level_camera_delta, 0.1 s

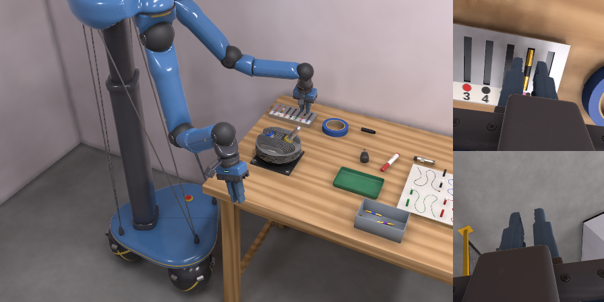R 17 1077 1161, 19 94 -28, 80 -32 -51, 16. L 332 1190 1860, 12 97 23, 88 0 -48, 16. Base. Camera 2039, -1 61 79, 100 2 0

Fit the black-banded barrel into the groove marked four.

R500500500 L501502501500500500500 B500500500
